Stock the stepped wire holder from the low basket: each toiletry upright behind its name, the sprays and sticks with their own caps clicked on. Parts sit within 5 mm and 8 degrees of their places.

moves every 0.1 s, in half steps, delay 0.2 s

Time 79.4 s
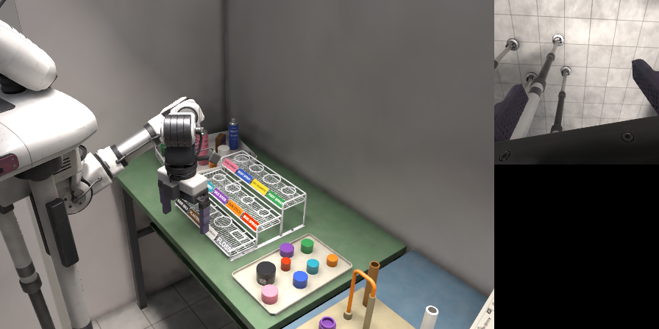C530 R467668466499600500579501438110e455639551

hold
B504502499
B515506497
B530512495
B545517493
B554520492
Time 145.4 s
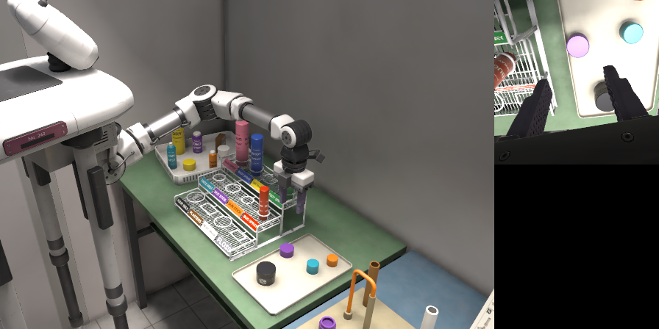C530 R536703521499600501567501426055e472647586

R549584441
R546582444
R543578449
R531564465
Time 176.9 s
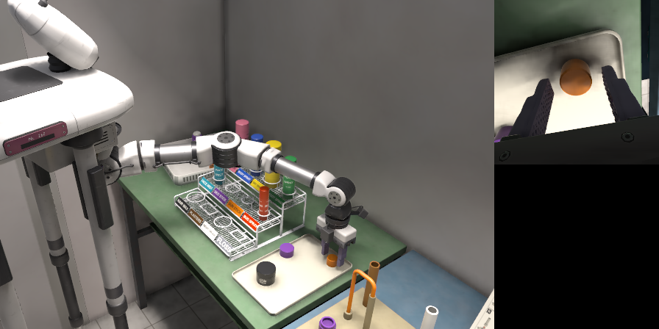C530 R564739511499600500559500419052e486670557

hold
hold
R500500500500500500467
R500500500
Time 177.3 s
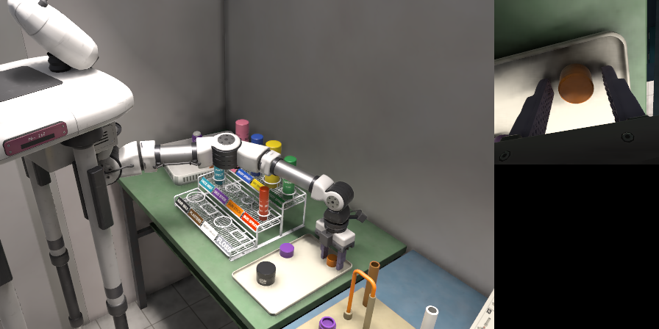C530 R564741511501600500559499419052e486671558

hold
hold
hold
hold
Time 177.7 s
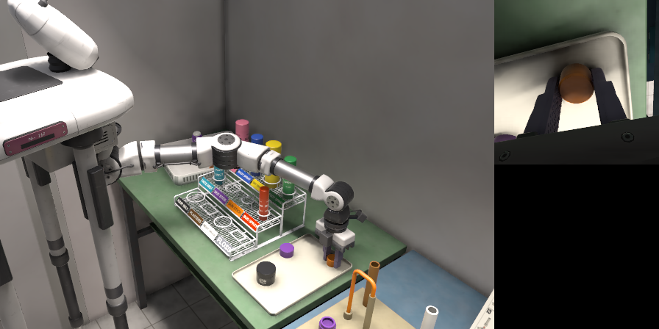C530 R564741511501600500559499419031e486671558

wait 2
R496482502
R490462508
R474434519
R460418527
R450404535
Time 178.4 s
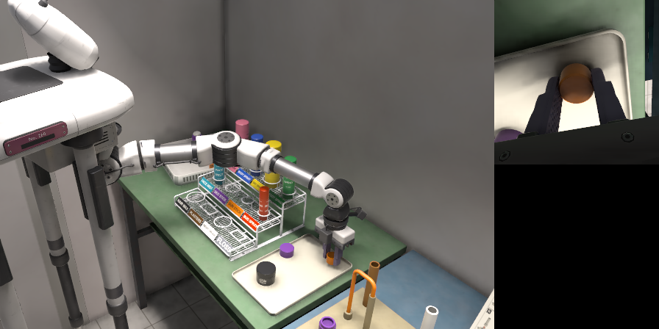C530 R563736512501600500559499419031e485667563

R447400536501500503500
R448398538e466432554
R448400538
R444406545
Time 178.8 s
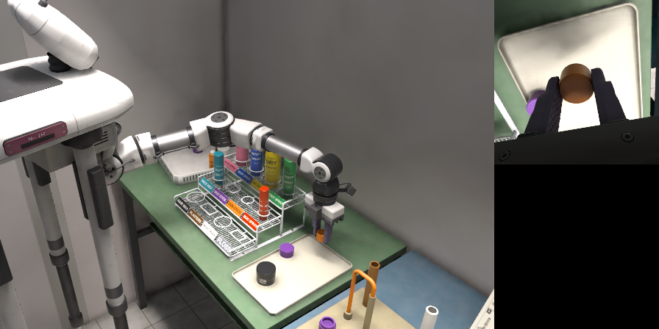C530 R553717519501600500559499419031e479655576

R438416551
R429430562
R420444568
R416460575
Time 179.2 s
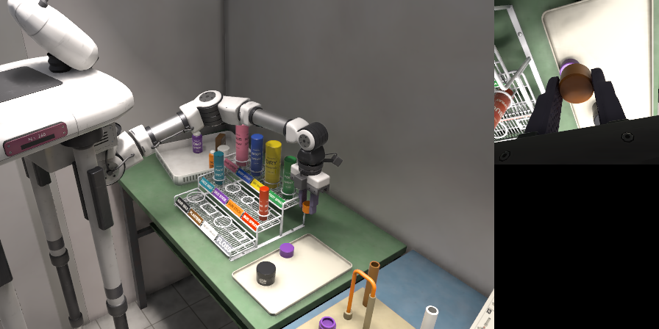C530 R542699528501600500559499420031e469644588

R414472578502500501500e428492582
R414484581e427514584
R415494584
R416498587
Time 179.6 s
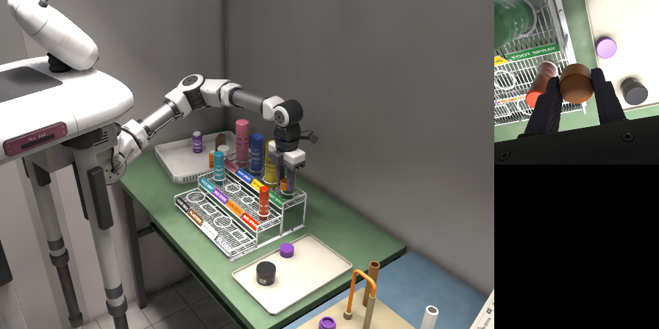C530 R526691543501600500559499420031e454641605

R416500587
R417500588501500503500
R419500589
R423498591e395508548
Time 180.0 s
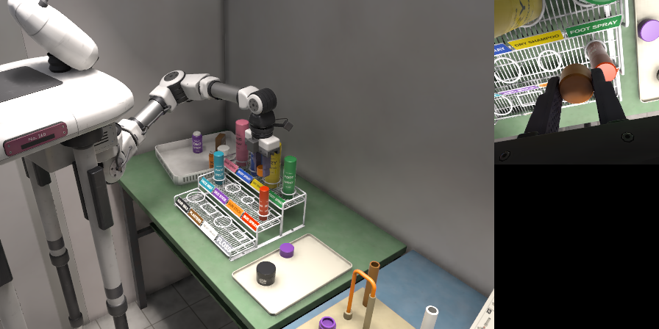C530 R509690560501600500559499420031e436643619

R423500591e387500538
R424500592e387502531
R426498593e391512524
R431498596e399520519
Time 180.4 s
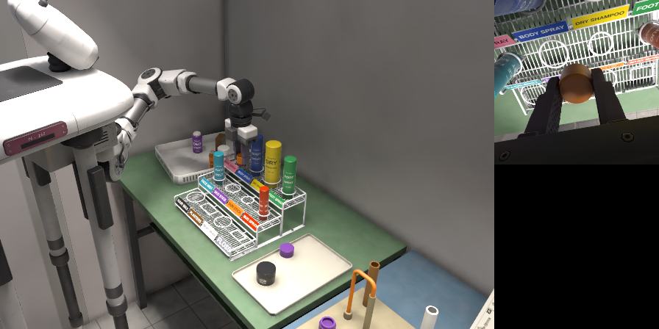C530 R494690579501600500559499420031e414644627

R432498599
R434498598
R438498600e407510499
R443500603e417506493
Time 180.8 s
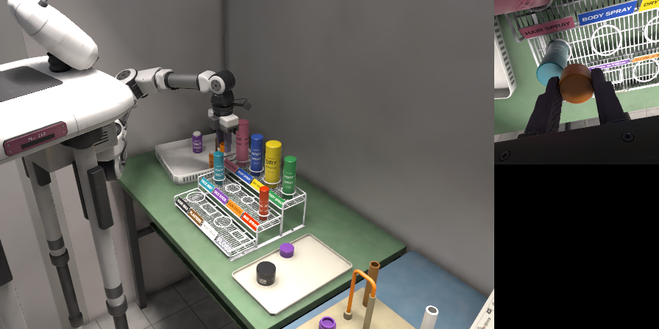C530 R480689598501600499559499420031e393649630

R448506607e424490486
R457524603e436494486
R467542602e456506491
R481566592e473532502
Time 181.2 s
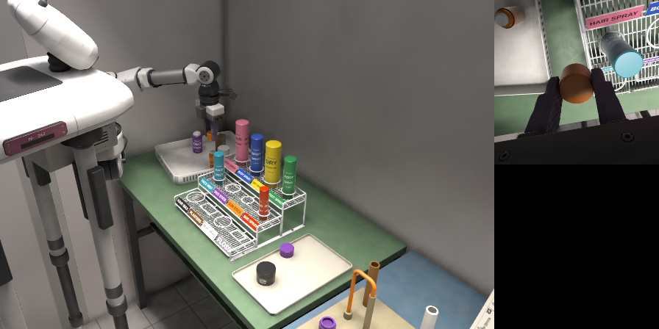C530 R468690619500600499559499420031e378649628

R493580583
R506588574
R516584566
R518570547
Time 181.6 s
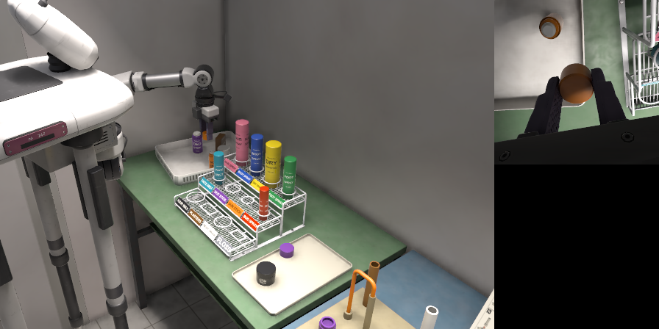C530 R465703636500600499559499419031e375656629

R515550526
R506526509
R503510502
hold
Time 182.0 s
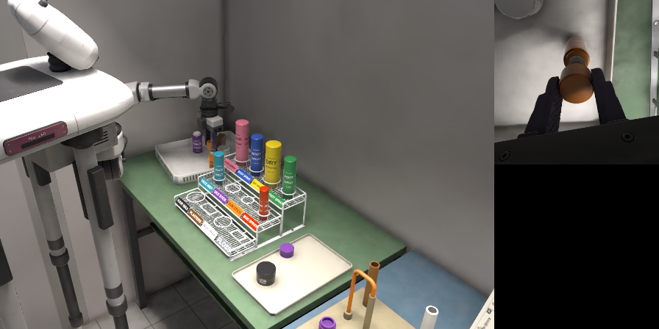C530 R468716645500600499559500419031e377662631

R501500498
hold
hold
R503506499
R504514498
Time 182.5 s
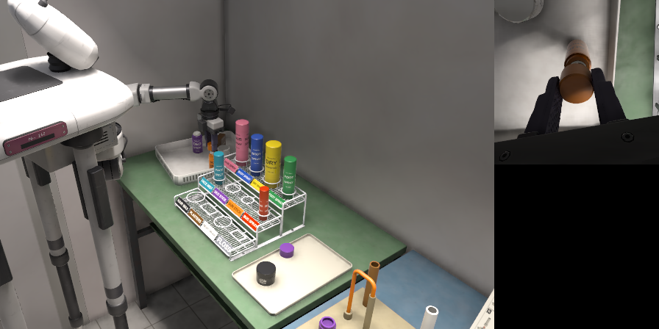C530 R468717645500600500559500419031e378662631

R504520498
R501520498
R500520500
R500522500
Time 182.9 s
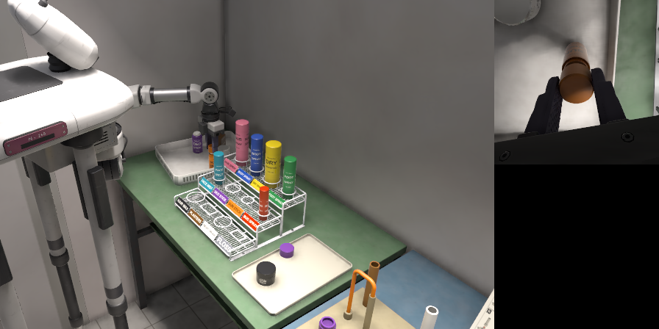C530 R468720644500600500559500419031e378664631

R500522500
R500522500
R500522500
R502530501
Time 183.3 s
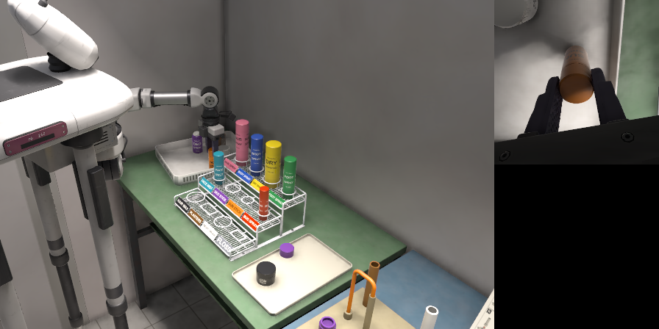C530 R468723644500600500559500419031e378665631

R502532501500500500500
R500530500
R500530500
hold
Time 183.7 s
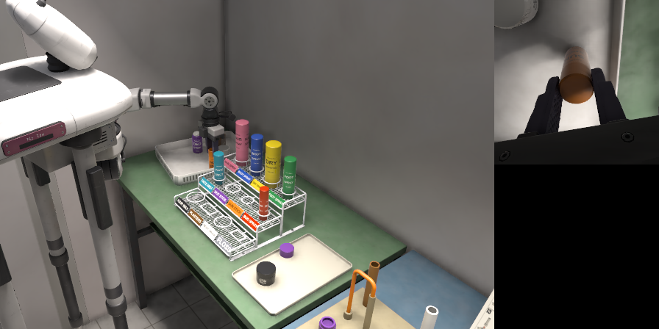C530 R469724644501600501559500419031e378665631

hold
R500510500
R498488499
R496450495
R488414485
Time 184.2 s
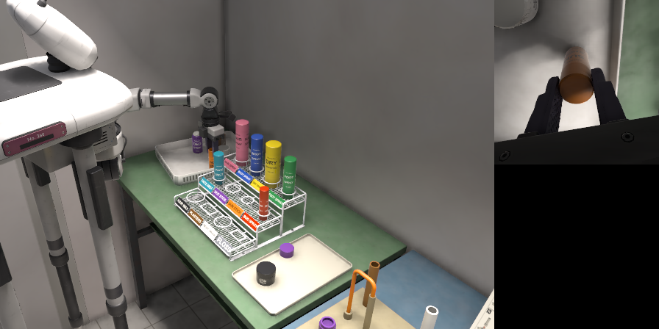C530 R469723644500600500559500419031e378665631

R472410457
R457430429
R457444405499500502500
R467450395
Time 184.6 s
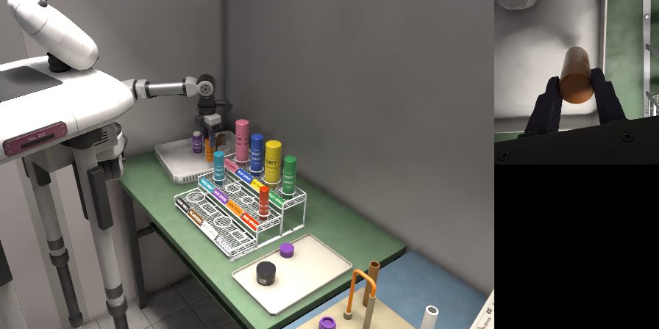C530 R464708637501600500559500420031e373657629

R482454388
R493460385
R506474381
R517486378
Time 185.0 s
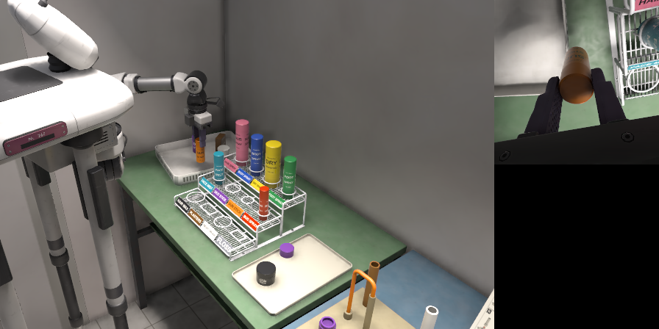C530 R459698616501600501559500420031e369650626

R527494380
R539496383
R551498388
R562496393e619480506
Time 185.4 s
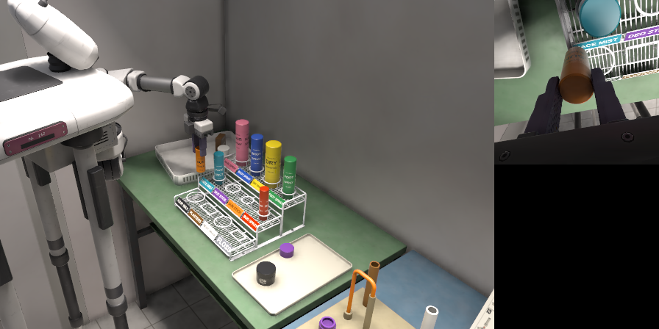C530 R464695592500600501560500420031e380644627

R573496402e633496502
R583494412e637494491
R596494428e636506486
R605494445e632520481
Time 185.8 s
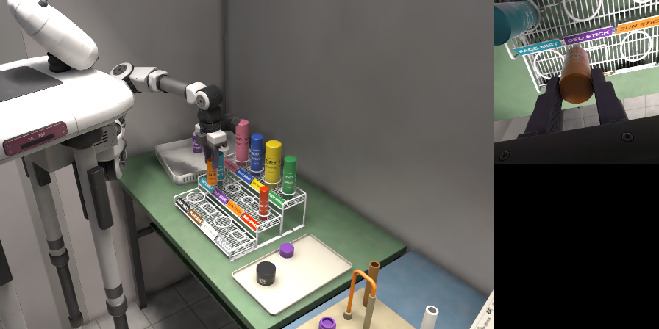C530 R478695572500600500559500420031e406641627

R605506467e614528479
R597516485e585516477
R567530499
R536536503
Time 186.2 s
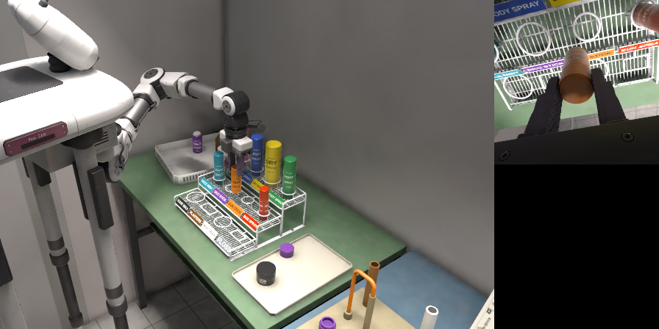C530 R498696564499600500559500420031e429644623

R511526505
R503510502
hold
hold
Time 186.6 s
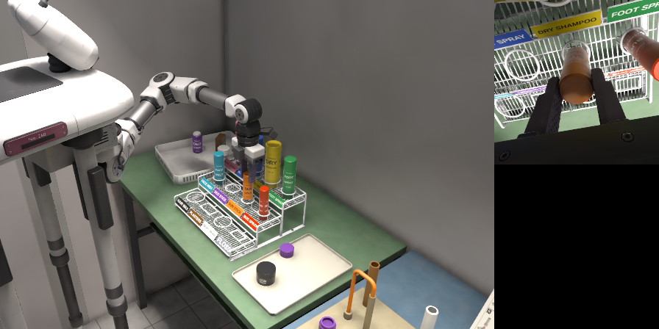C530 R503701564500600500559500420031e432647622

R500506500
R500514500
R500530500
R500538500498500499500
R500538500
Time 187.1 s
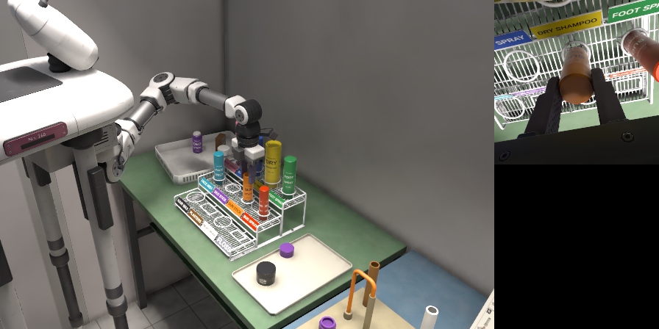C530 R503703564500600500559500420031e432648622

R499526502
R502514501
hold
R500504500
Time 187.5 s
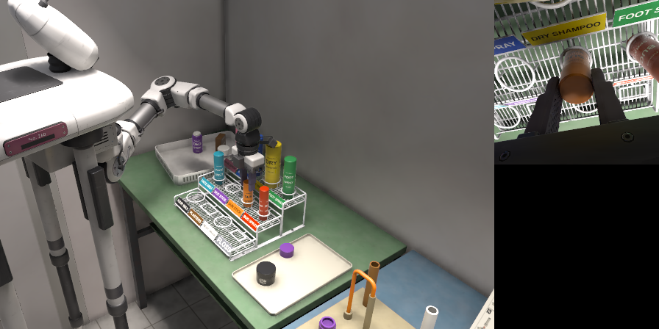C530 R503709564501600500559499420031e432651623

hold
hold
R500500500
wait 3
R500500500500500500513
hold
